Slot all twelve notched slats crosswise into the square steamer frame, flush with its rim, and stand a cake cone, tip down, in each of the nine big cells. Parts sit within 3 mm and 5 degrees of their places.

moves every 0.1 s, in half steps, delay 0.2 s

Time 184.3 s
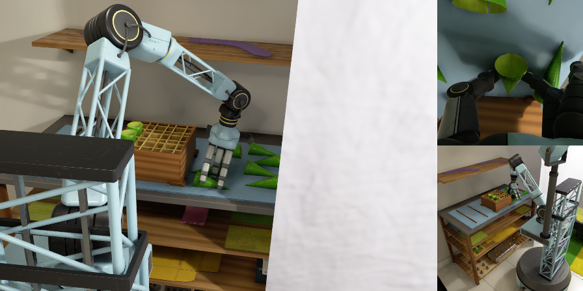C525 R504688594483598502485499401037t500469676i530614666m500529678r470614665e434561536

Rt500499500
Rt500499500m500501500
Rt500498500m500502500
Rt500495500i500501500m500505500r500501500
Ri500505496r500506496
Ri500507494r500508494
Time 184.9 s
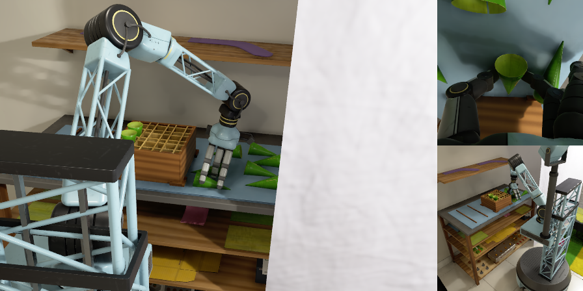C525 R504688594483598502484499401041t500467676i530614666m500531679r470614665e434561536

Ri500505496r500508494
R500486500i500505496r500506495
R500462500i500505496
R500446500i500505495
R500448498r500503497
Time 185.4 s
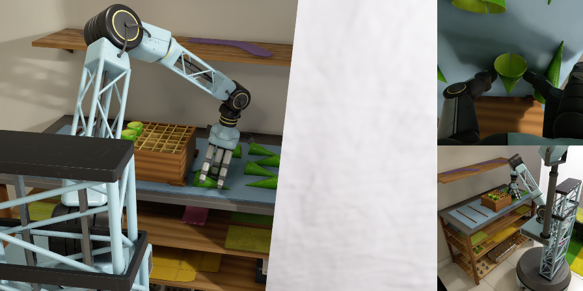C525 R504687594483598502484499401050t500463676i530619662m500536679r470624658e434560535

R500466500i500504496
R500484500i500503497
Ri500503497r500505496
hold
Ri500503497r500503497
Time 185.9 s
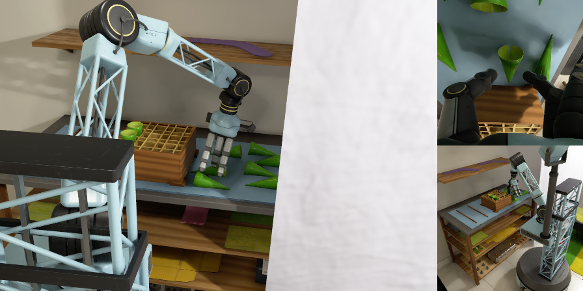C525 R504676594483598502484499401050t500463676i530620661m500536679r470622660e433557531

R506494501498496504500t500504500i500506495m500496500r500500499
R517486506495492513500t500507500m500492500
R529484513492490523500t500510500m500489500e550542543
R540486518491486531500t500512500m500488500r500501500e570562560
R546492520489484535500t500509500m500492500
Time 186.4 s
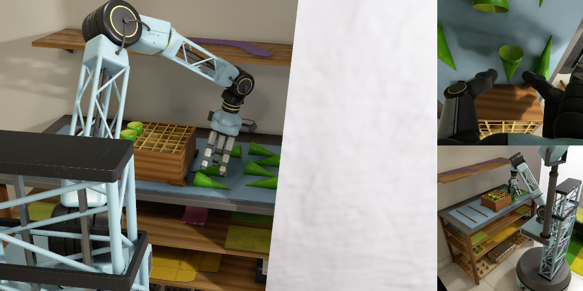C525 R505675595479598500487497401044t500465676i530622660m500533679r470624657e436558532

R548506521492482539500t500503499i500499501m500495498r500498502
R546526522494482541500t500501500i500500499m500498500r500499501
R536534519497486534500t500503500m500497500
R519532510500490526500t500501500i500501499m500498500r500500499
R504518504501494514500m500499500r500500499
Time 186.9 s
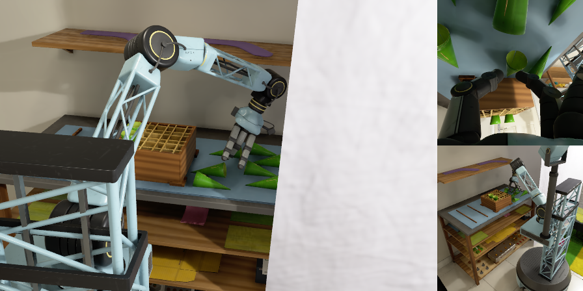C525 R516675600451586486504487401022t500475676i530624658m500521678r470624658e459577547

R500508502501498506500t500503500m500499500r500500499
Rt500502499i500502498m500496499r500500501
Rt500500501i500503497m500499500r500501500
R500502500t500499500
R490514497500502500500t500502499i500502498m500497499r500497503
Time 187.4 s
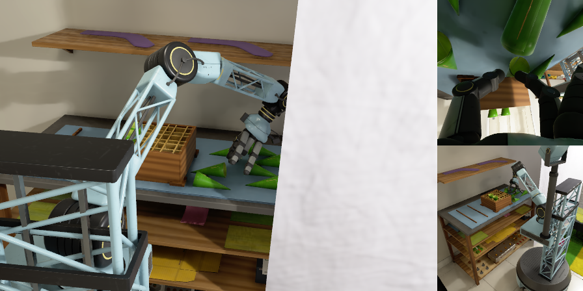C525 R518679601442580483511488401017t500478676i530622659m500518678r470624657e469586550

R477530494t500502500i500503497m500501500r500499500
R471536493500502498500t500502499i500502498m500497499r500499501
R473534493i500501499r500498502
R483522496t500500501i500505495m500502501r500503497
Rt500500501i500505496m500502501
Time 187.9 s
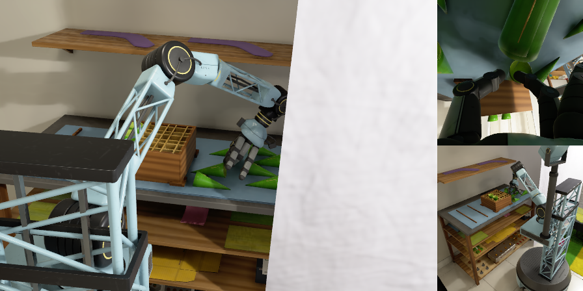C525 R514684600442580484510487401014t500479675i530620661m500517677r470622660e466585551

hold
Ri500505496m500501500r500504496
Rt500501500i500502498m500499500r500504497
Rt500504500m500496500
Rt500505500m500495500
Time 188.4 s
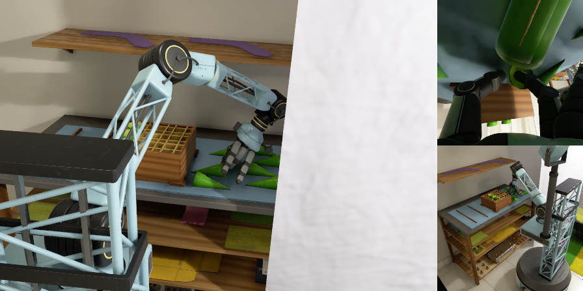C525 R512687600442580484509487401015t500479676i530624658m500517678r470621660e465585551

Rt500505500m500495500
Rt500505500m500495500
Rt500505500m500495500
Rt500505500m500495500
Rt500505500m500496500
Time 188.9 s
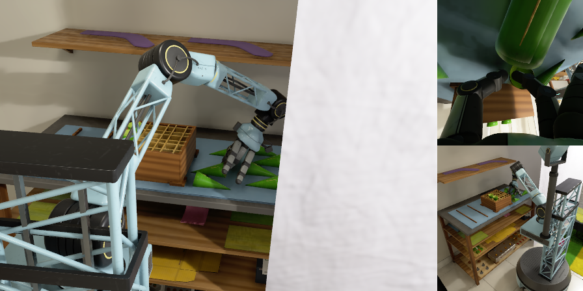C525 R512687600442580484510487401004t500485676i530622659m500512678r470625657e465585551

Rt500504498i500502498m500494497r500498501
Rt500508496i500498502m500486493r500493506
Rt500512493i500494505m500480489r500493506
Ri500492507r500492506
Rt500512494i500491506m500480490r500492506
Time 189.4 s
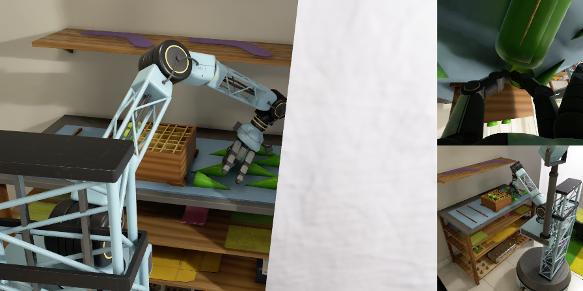C525 R512687600442580484510487401000t500489676i530621660m500508678r470622659e465585551

R498482500t500512495i500493505r500492506
R500456500i500493504r500492505
R504430500508490501500i500492505r500492505
R508420497517478504500r500492505
R506416497529464509500i500493504r500492505
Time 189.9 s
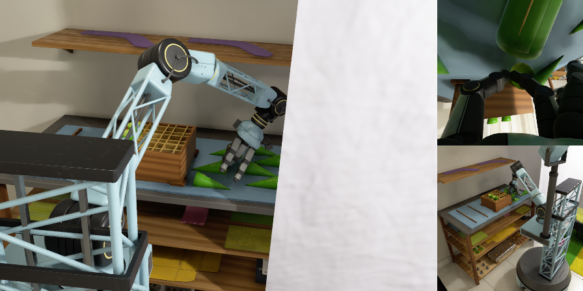C525 R512683600442580484510487401000t500489675i530610669m500508677r470610668e464583550

R498418496541452512500r500492504
R486424497547446512500e500452458
R476430498549446511500i500497501r500496502e494452458
R464440503551446511500r500496502
R458446502551448509500i500497501
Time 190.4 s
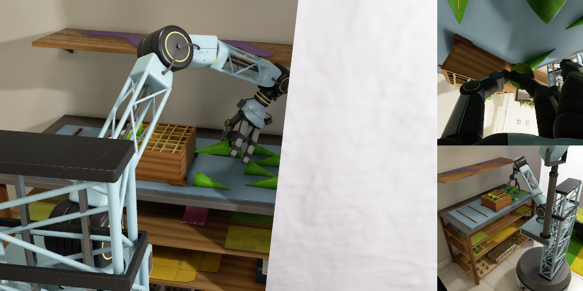C525 R512662599441580488543518412000t500489675i530600674m500508677r470598675e466571540

R450448503553448507500i500496501
R444452503555448507500
R442456504555448505500
R438458504555450503500
R434460504556450501500
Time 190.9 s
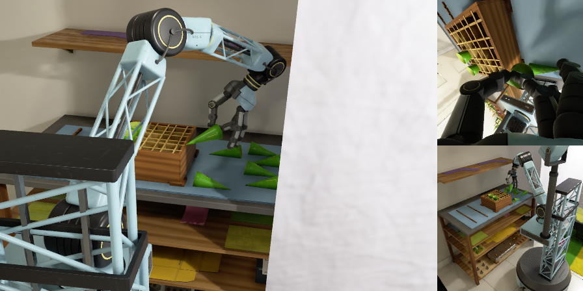C525 R500647600439579497574555460000t500489675i530595676m500508677r470595677e462558526

R434462504556450499500
R432464505556450497500
R430466507558450494500
R430468505558452494500
R432472505558452492500
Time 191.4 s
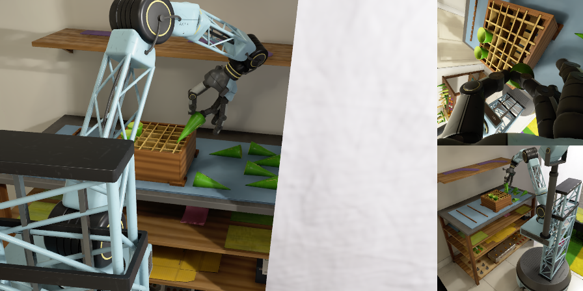C525 R482637602438578508577558528000t500489675i530594676m500508677r470595677e456546511

R434478504557452488500
R432480505559454486500
R432484505559454486500
R434488504557454484500
R440496504551460485500
